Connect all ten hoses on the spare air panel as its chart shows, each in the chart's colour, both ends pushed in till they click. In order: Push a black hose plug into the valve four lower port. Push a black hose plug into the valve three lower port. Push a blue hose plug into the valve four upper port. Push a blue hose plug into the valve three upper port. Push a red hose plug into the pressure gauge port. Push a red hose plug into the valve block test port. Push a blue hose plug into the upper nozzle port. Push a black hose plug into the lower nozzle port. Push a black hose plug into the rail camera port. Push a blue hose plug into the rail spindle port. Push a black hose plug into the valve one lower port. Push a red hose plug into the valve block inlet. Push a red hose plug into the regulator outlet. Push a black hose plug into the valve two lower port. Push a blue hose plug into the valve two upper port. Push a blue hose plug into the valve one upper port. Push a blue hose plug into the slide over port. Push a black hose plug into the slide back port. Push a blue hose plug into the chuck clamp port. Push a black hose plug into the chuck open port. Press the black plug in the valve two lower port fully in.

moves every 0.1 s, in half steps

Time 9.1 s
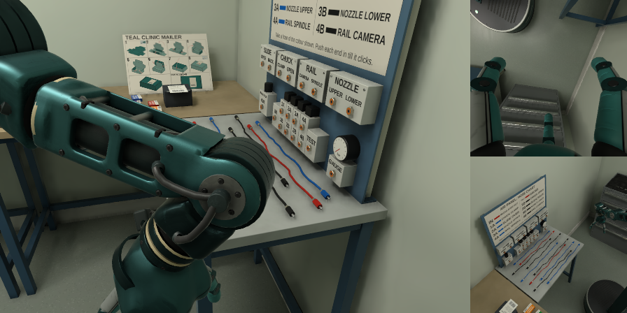C527 R477596308500600500600500493148t500416653i573542653m427542653e436515325

hold
R512492486494506495500t500506500i495497500m505497500
R530480463486514488500t500512500i490494500m510494500
R539470446480520483500t500511500i490494500m510494500
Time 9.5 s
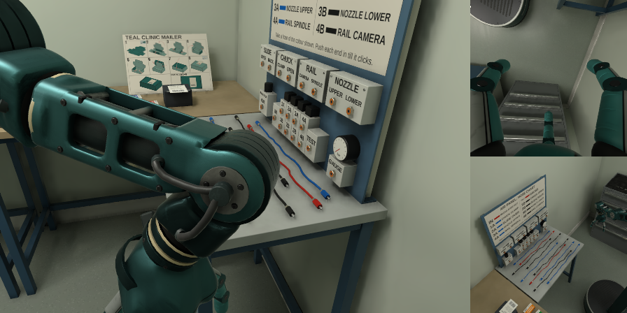C527 R481594303505600493599494486133t500425653i565537653m435537653e436514324

R540468440478522481500t500508500i491495500m509495500
R533472440478524481500t500506500i491495500m509495500
R528472441480524483500t500505500i491495500m509495500
R522474443480526483500t500506500i491495500m509495500
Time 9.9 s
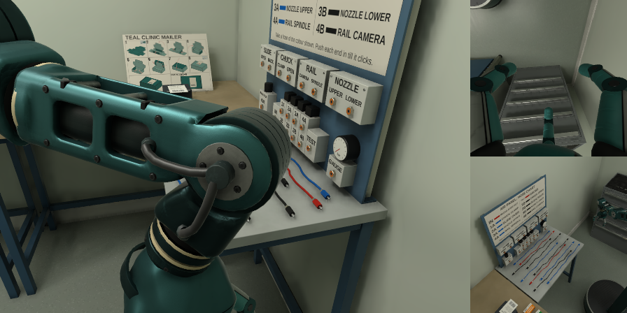C527 R488588290515596477594478472111t500433653i554531653m446531653e435514321

R520474443480526483500t500507500i491495500m509495500
R512478446481526484500t500508500i490494500m510494500
R506480445481526484500t500508500i490494500m510494500
R500484447481528484500t500508500i490494500m510494500
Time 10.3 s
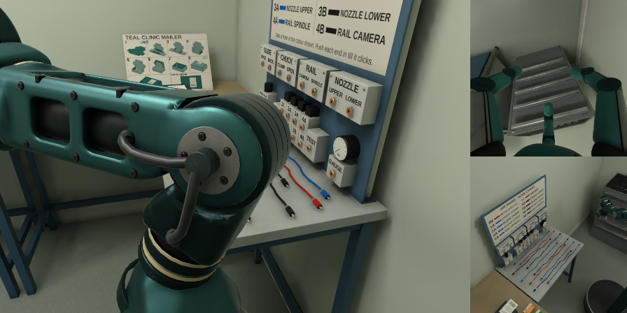C527 R490583278520589460583463459086t500443653i542524653m458524653e434515319

R494486449482528486500t500508500i490494500m510494500
R488490451483528488500t500508500i489494500m511494500
R483494450483530488500t500510500i489494500m511494500
R478498454483530488500t500512500i489493500m511493500
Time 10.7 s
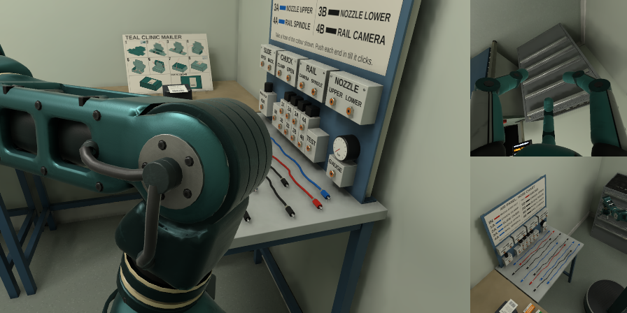C527 R487581267518582445569450448059t500455653i529517653m471517653e430518317

R473502458485530486500t500512500i489494500m511494500
R470502460485530486500t500513499i494497499m506497499
R467502462485530486500t500513499i495497499m504497499
R464500462485530486500t500507499i498499499
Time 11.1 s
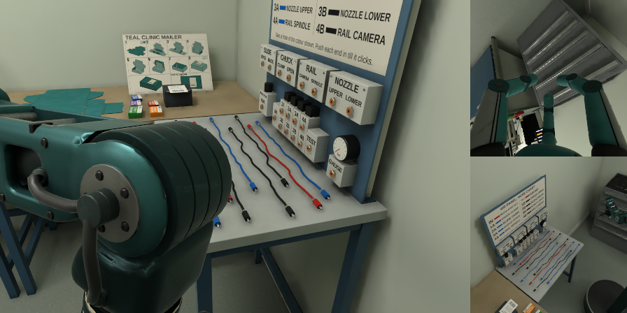C527 R481581258512574434551438440035t500471652i521512652m479512652e425523317

R461500464486532488500t500508497i486492494m514492494
R460500467486532488500t500501500i499500500m501499500
R459502468486530488500t500502501
R457502472486530488500t500501502
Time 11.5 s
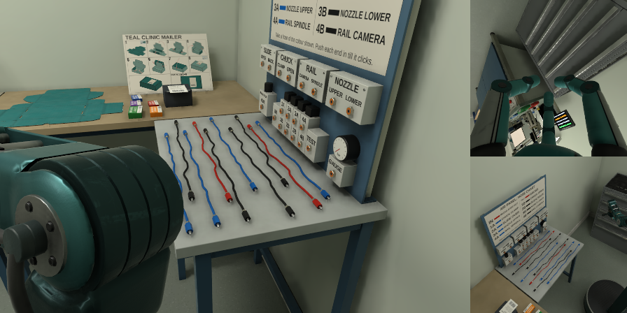C527 R472581251502566425531428438028t500475652i518511652m482511652e420528316

R456500475488532487500t500503499i497498499m503498499
R455500476488532487500t500513494i482490491m517490491
R452502479488530487500t500501501i502501501m498501501
R451502482486530485500t500497502i507504503
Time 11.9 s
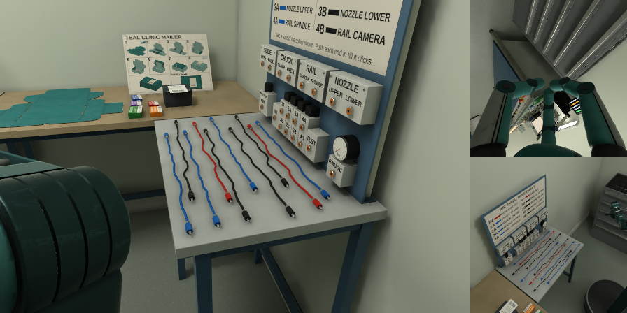C527 R462581246491560420510421439016t500481651i513507650m487507650e414532317

R451500482486532485500t500494503
R451500484489532486500
R450500487489530486500
R450502490489530486500
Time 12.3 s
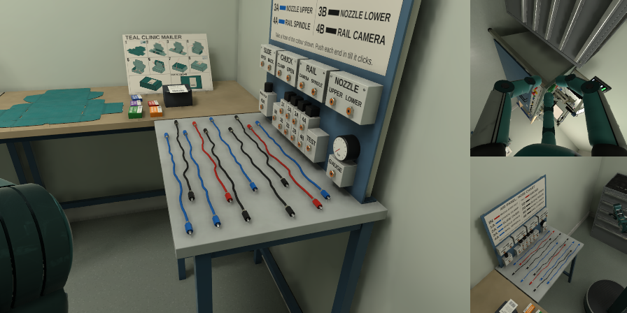C527 R451581243479555419488416447029t500477652i520511652m480511653e408536318

R451500492488532484500
R450500493488532484500
R449500496489530486500
R452498496488530484500
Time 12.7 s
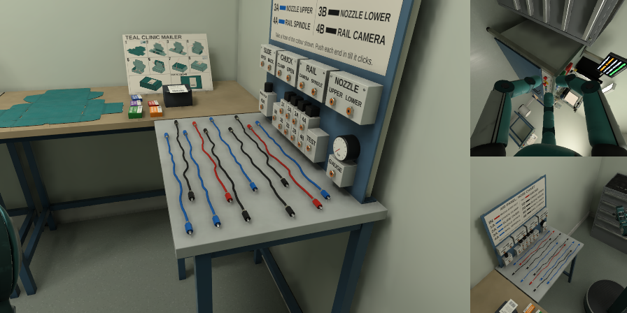C527 R440581242466552421468415458029t500477652i520511652m480512653e403540320

R454496495490530483500
R456496495490530483500
R460492497488528481500
R462490499488528481500
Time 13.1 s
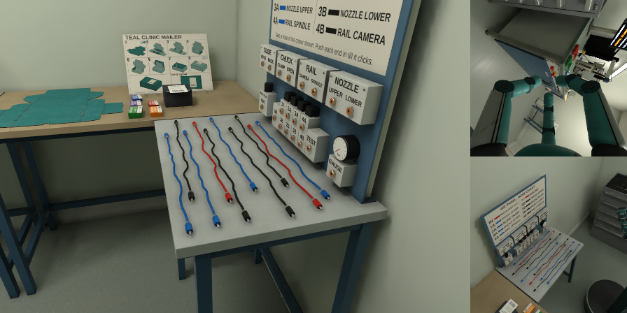C527 R431579241457551425449418474029t500477652i520511652m480512653e398543322

R463488498488528481500
R463490498488528481500
R463490500490528480500
R464492502490528480500
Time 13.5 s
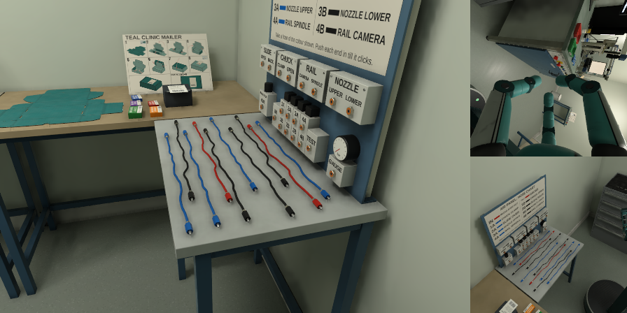C527 R423577241450552431434425492029t500477652i520511652m480512653e393544323

R467492502489528478500
R465492504489528478500
R465490504489528478500
R466492505489526478500
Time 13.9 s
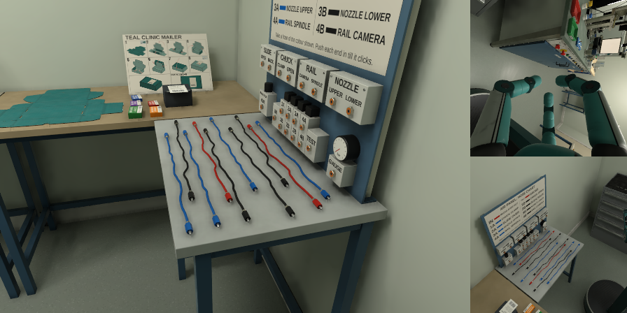C527 R416576242445555438423437512029t500477652i520511652m480512653e389546325

R469492506490526477500
R470492507490526477500
R470492507490526477500
R470492507490526477500
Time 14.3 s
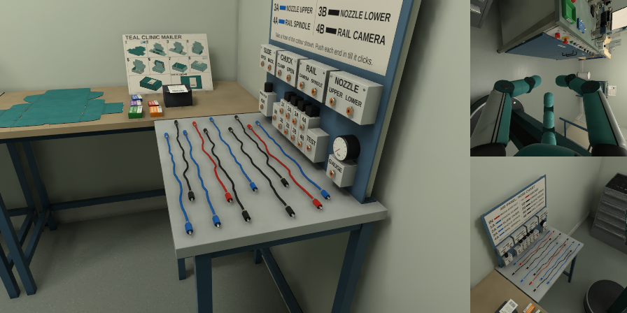C527 R409574243444561444418452531029t500477652i520511652m480512653e385548328

R473492508490526477500
R481494504492518483500
R490498503497510492500
hold
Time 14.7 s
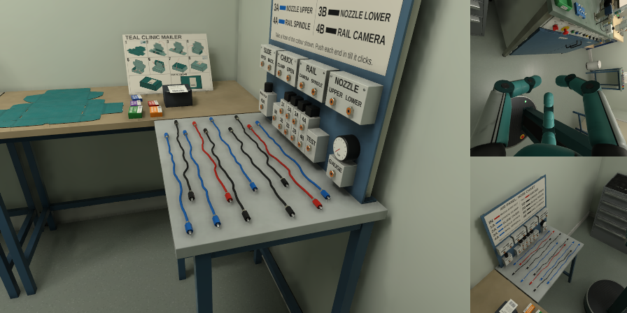C527 R406573244444565448418462542029t500477652i520511652m480512653e383549330

hold
hold
hold
hold
B500500503
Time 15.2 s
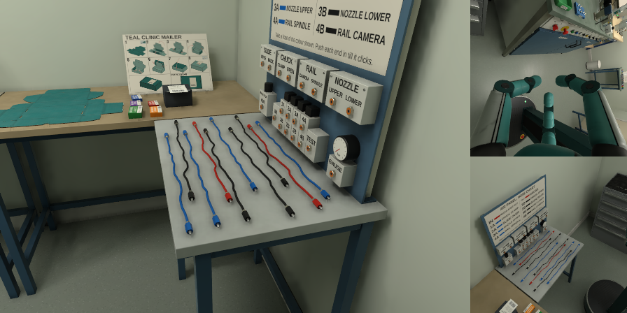C527 R406573244444564448418462542029t500477652i520511652m480512653e383548330

B500500510
B500500520
R501500502 B500500530
B500500539
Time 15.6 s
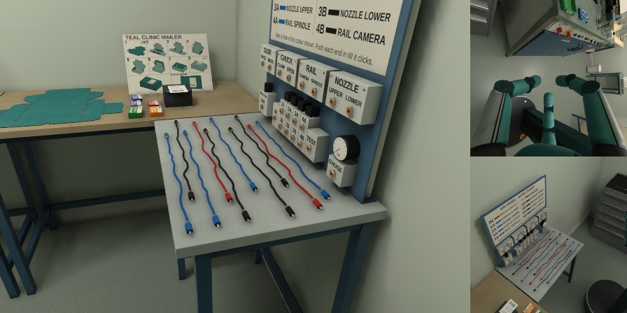C527 R413573248447564445415462536029t500477652i520511652m480512653e384548331

B500500549
R501498502 B500500557
R501500502500498500500 B500500564
B500500570
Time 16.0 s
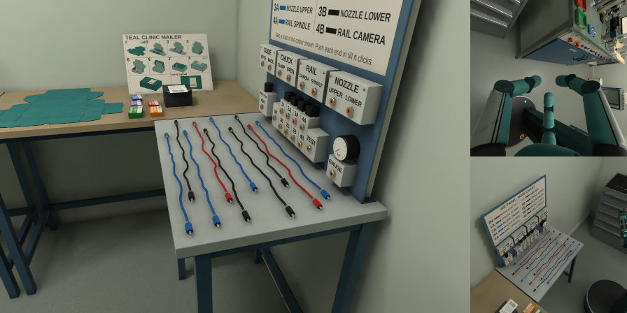C527 R429573261458564436410462521029t500477652i520511652m480512653e386549337

B500500575
R500498500 B500500579
B500500583
B500500584
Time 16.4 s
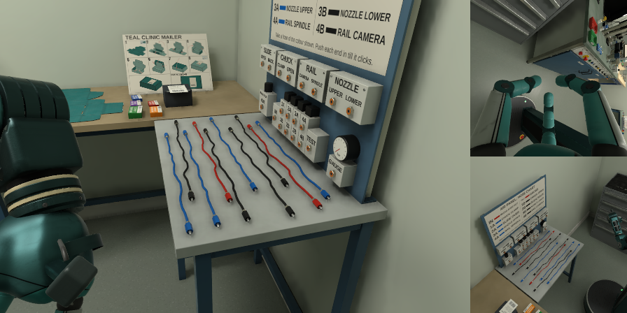C527 R446573282474564428408462499029t500477652i520511652m480512653e387549346

R501500502 B500500585
B500500584
B500500583
B500500580
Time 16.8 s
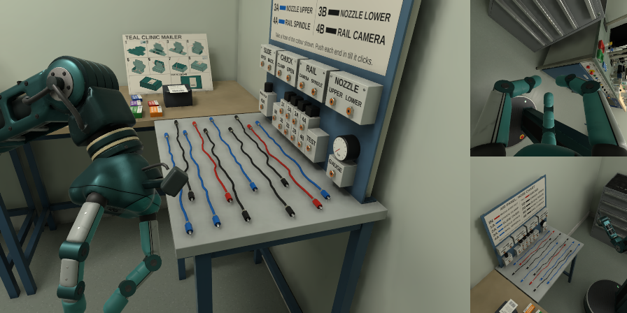C527 R460573307492564424411462477029t500477652i520511652m480512653e386549355

R499500498 B500500574
B500500569
B500500562
B500500555
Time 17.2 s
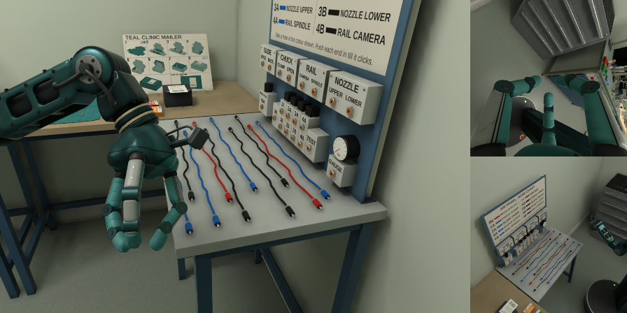C527 R465573329506564424417462460029t500477652i520511652m480512653e384549362

B500500546
B500500538
R499500498 B500500528
B500500518
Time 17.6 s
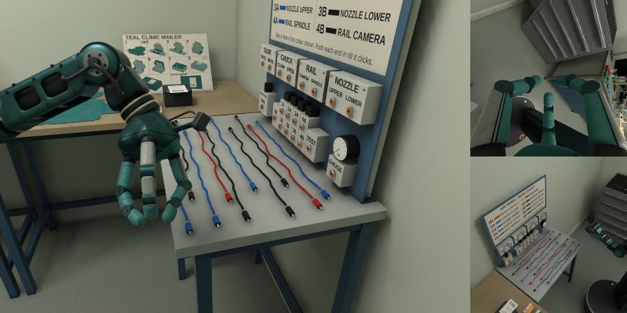C527 R466573341514564425421462452029t500477652i520511652m480512653e382549366

R500500497 B500500508
B505500502
B513500500
B524500500
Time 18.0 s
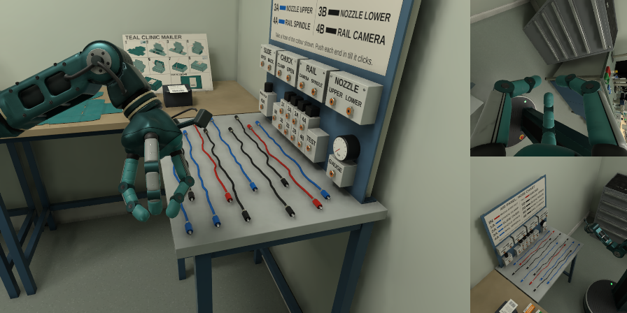C527 R468573344515565425421462451029t500477652i520511652m480512653e383549369

B535500500
B545500500
B553500500
B559500501
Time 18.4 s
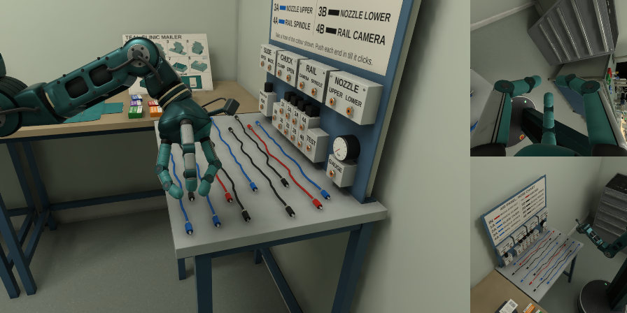C527 R480573360515564425422462451029t500477652i520511652m480512653e393549383

B565500501
B569500501
B571500501
B571500502
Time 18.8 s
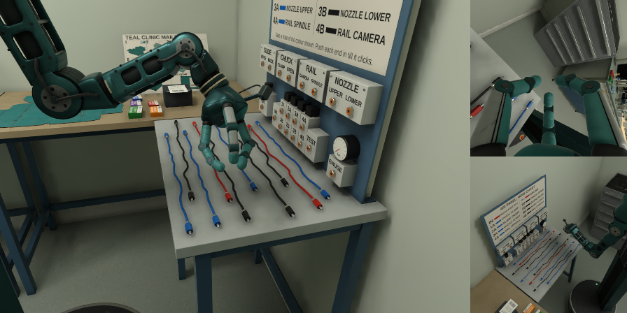C527 R497573384515564425422462451029t500477652i520511652m480512653e409549405

B569500502
B566500502
B562500501
B555500501
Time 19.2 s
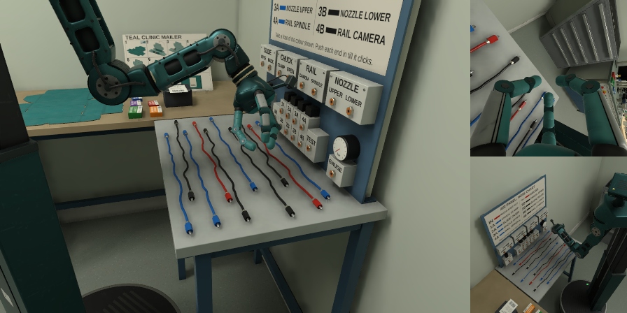C527 R513573407515564425422461451029t500477652i520511652m480512653e426549428

B548500501
B539500501
B529500500
B518500500
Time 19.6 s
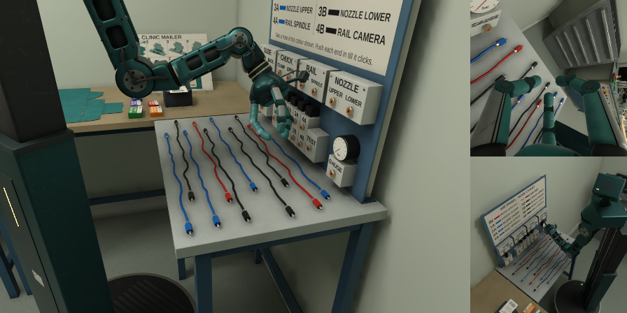C527 R522573419515564425422461451029t500477652i520511652m480512653e435549442

hold
hold
hold
R501518504503496498500t500502499i498499499m503498499 B501500500
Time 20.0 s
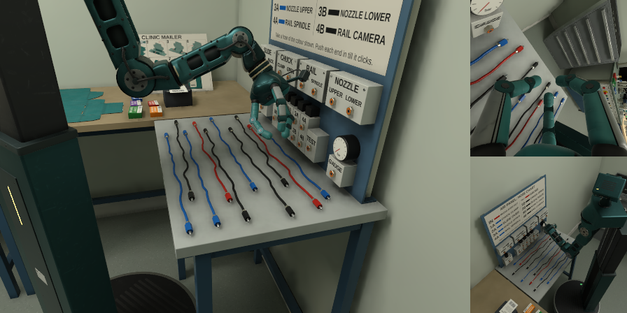C527 R521573419516565425422462450029t500477652i520511652m480511653e436549444

R509540516508492494500t500505498i493496497m507496497
R520558523511488492500t500501499i498499499m502499499
R528564521513488490500t500504499i495497498m505497498
R532566516508490494500t500498502i503502502m497502502
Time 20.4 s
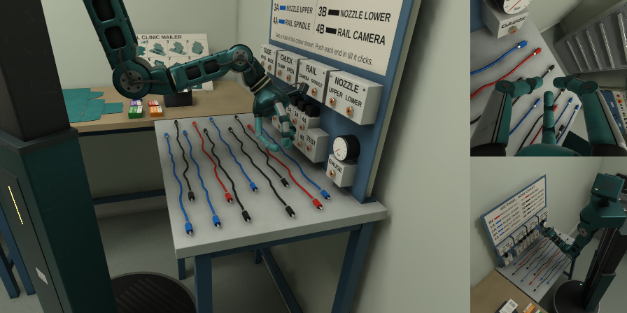C527 R527586424525569432424470442019t500481651i515509650m485509651e434549443

R536566515
R532562519497500502500
R526558521490506507500t500499500
R520548520489508508500
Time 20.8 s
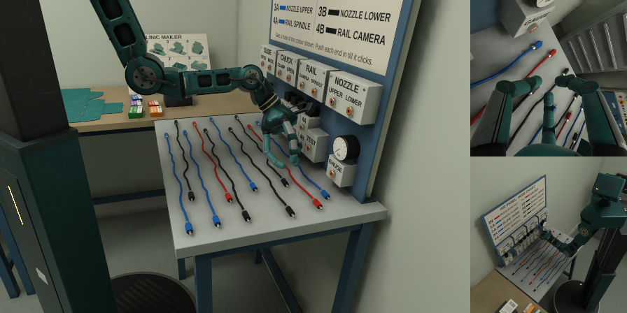C527 R533598427521566428424465445026t500478653i518511652m482511653e441547445

R515538516491506504500
R507522510494504502500
R501510502498502501500
hold
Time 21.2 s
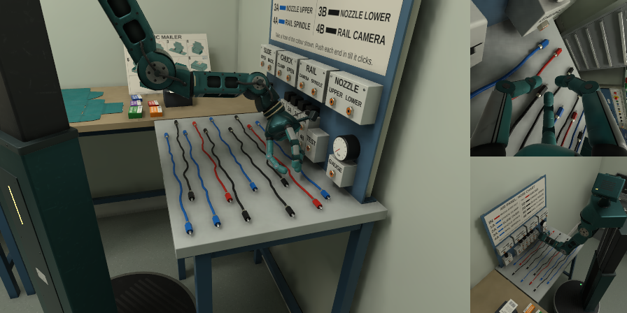C527 R534602429518564425423462448026t500478652i518511652m482511653e447545448

hold
hold
R494500492
R488500484
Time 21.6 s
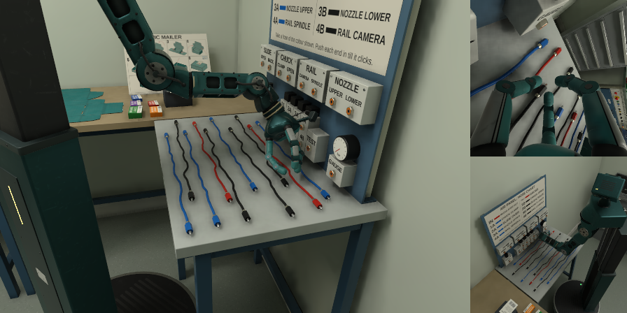C527 R533603428518564426423462448026t500478652i518511652m482511653e446545447

R489500486
R495498494
hold
hold
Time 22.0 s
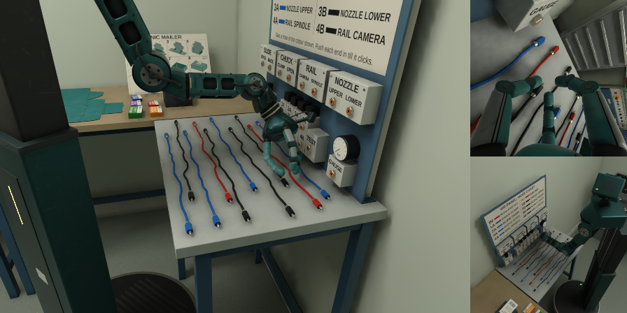C527 R532602426518564426423462448026t500478652i518511652m482511653e445546447

hold
R489516498500498500500
R479528498
R480534497
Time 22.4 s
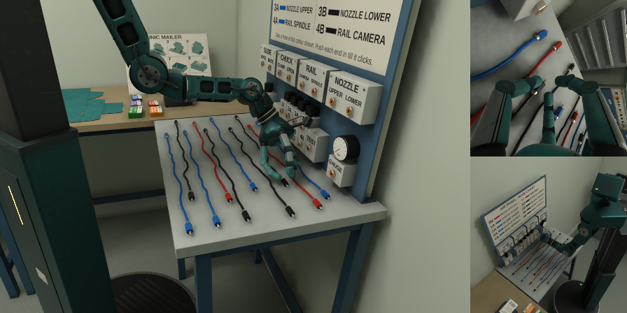C527 R530606426519564426424462448026t500478652i518511652m482511653e443547446

R493528500t500503500i498499500m503498500
R498520501t500505500i496498500m505497500
R501510502t500505500i496497500
R503506500t500501500i499499500m502499500
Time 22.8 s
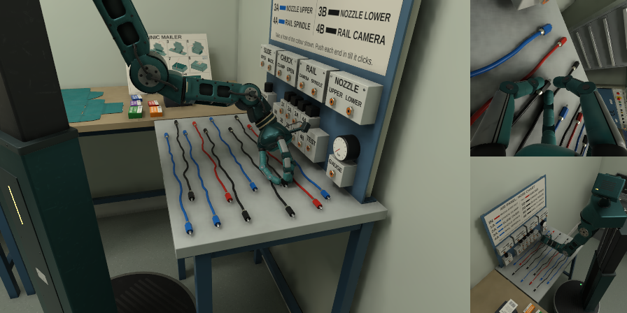C527 R529609426519564426424462448017t500483652i515509653m486508653e443547446

R502508499t500507497i491495496m509495495
R502508499t500513494i484491491m517490490
R502508499t500516492i480489488m521488487
R503508500i487492491
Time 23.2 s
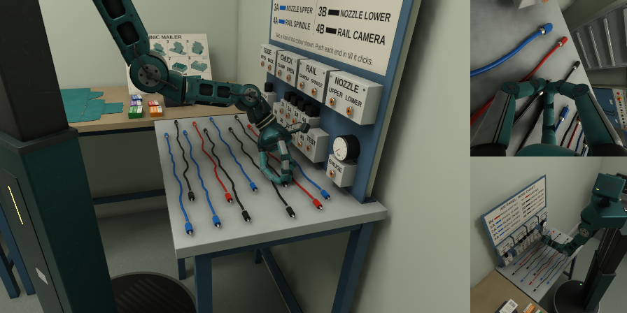C527 R529610426519564426424462447002t500486651i502501646m489506651e443546446

R503510500t500517490i489494492m522487485
R502512499t500513493i494497496m517490489
R502514499t500509496i499499500m512493493
Rt500504499i504502503m507496497
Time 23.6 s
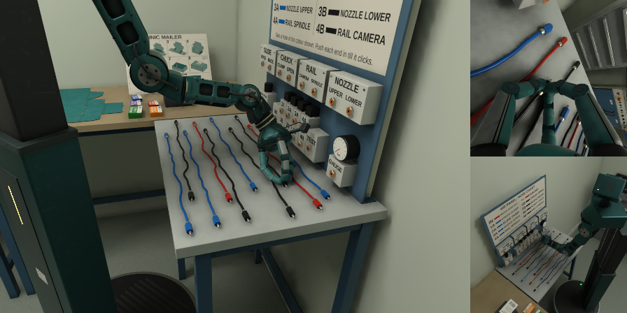C527 R529610426519564426424462448002t500486651i502501646m489506651e444546447

Rt500503499i505503504m505497498
R502514499t500504498m506497497
Rt500506498i500500501m507496497
Ri498499499m509495496
Rt500507497i497498498m510494495
Rt500508497i497498498
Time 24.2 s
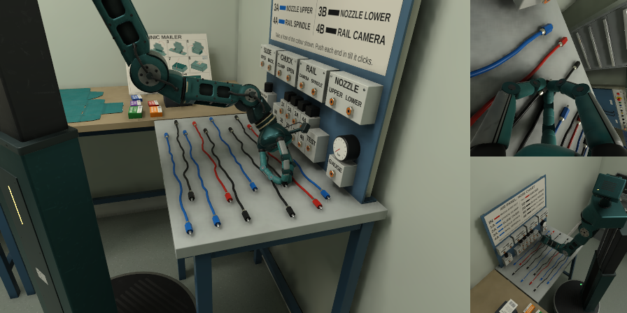C527 R529610426519564426424462447004t500486652i504502648m489506651e444546447

R502510499t500505498i501500500m507496497
R502506499t500499499i507504503m500500499
R502506499t500496501i512507505m496502501
Rt500500501i507504504m498501501
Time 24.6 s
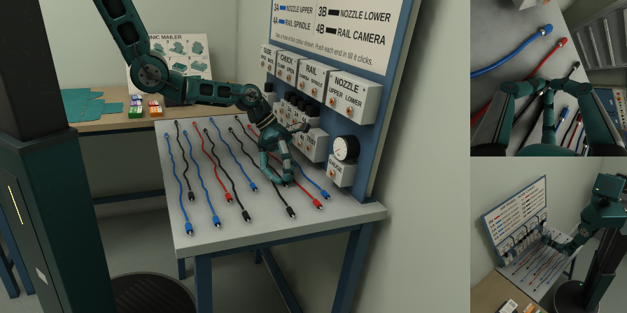C527 R529610426519564426424462447012t500484652i512507651m488507651e444546446

Rt500502500i499500501m502499500
Rt500507497i490494495m509495496
R500508500t500512493i484491490m515491491
R500508500t500510495i490494494m512493493
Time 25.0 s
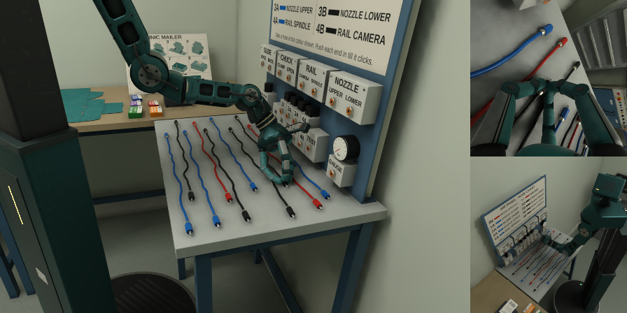C527 R529610426519564426424462447003t500486651i503501646m489506651e444546446

R500510500t500507497i498499499m509495495
Rt500510496i496498498m513493493
R500512500t500514493i491495494m518490489
R500514500t500515492i490494493m519489488
hold
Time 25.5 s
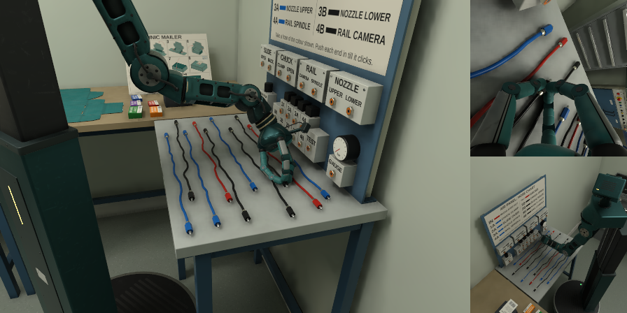C527 R529610426520564426424462447002t500487651i502501647m490506651e444546447

Rt500510495i495497498m513492493
Rt500506497i500500501m508496496
Rt500503499i503502503m505497498
hold
Rt500505498i501501501
Rm507496497
R499510498t500503498i502501500m504498498
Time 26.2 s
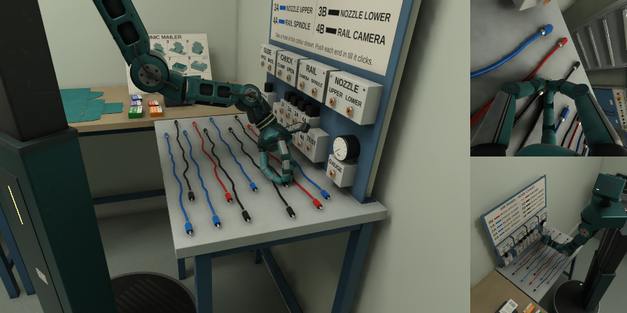C527 R529610426520564426424462447005t500486652i505503649m489506651e444546447

R499506498t500499500i507504503m499501500
Rt500496500i510506503m495503501
Rt500500501i506503503m498501502
Ri501500501m498501501
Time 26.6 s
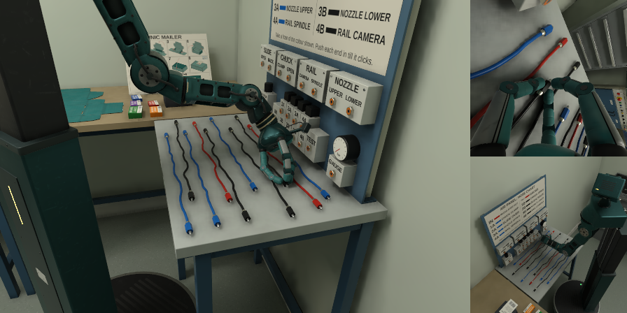C527 R530610426519564426424462447013t500484652i513507652m488507651e443546446

R497508500t500505498i492495496m505497497
Rt500511494i484491491m513493492
Ri487492493
R500510500t500509496i494497497m510494495
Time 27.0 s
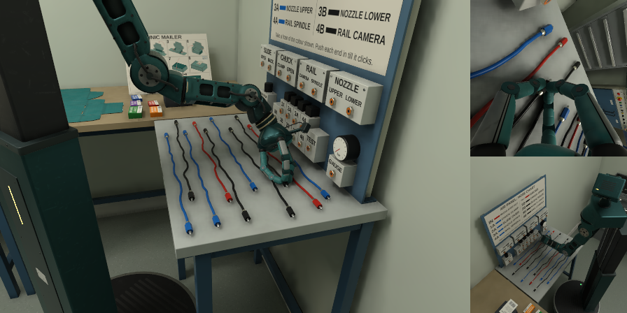C527 R529610426519564426424462447003t500486651i503502647m489506650e443546446

Rt500508497i498499499m509495496
R499512498t500504499i502501502m505497499
R499514498m505497498
Rt500506498i500500501m507496497
Rt500507497i498499499m508495496
Rt500508496i496498497m509495495
R499514498t500509496i495497497m510494495
Rt500510496m511493494
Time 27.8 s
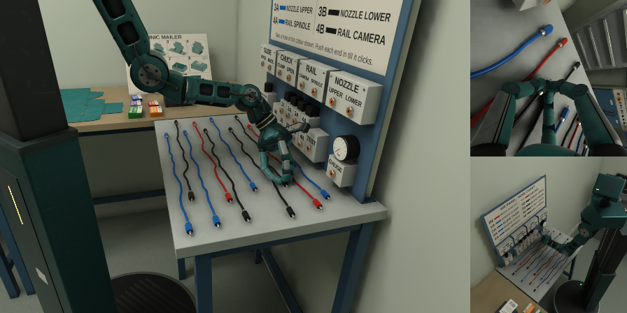C527 R530610427520564426424462447003t500486652i504502648m489506651e444546447

Rt500510495i494496496m512493493
hold
R499504498t500506497i498499499m508495496
R498496497501500502500t500498499i508505502m499501499
R498496497t500493500i515509504m492504501
R499494498t500493501i515508504m491505502
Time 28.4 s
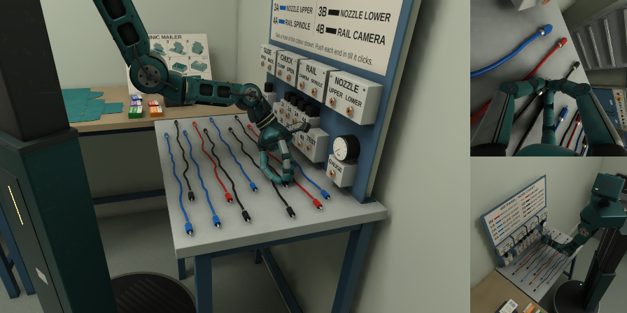C527 R529609426519565426424462447012t500483651i510506650m487507651e443547446

R504484502t500494501m492505502
R510474503t500498501m494504502
R515466504m498501500
R515468504m501500500
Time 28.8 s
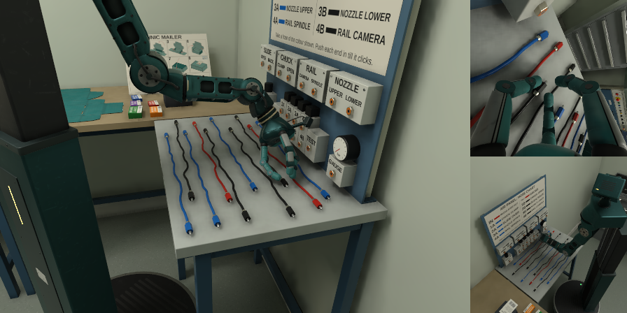C527 R531605427519564426424462447028t500478653i519511652m479512653e443546446

R510480503
hold
hold
hold
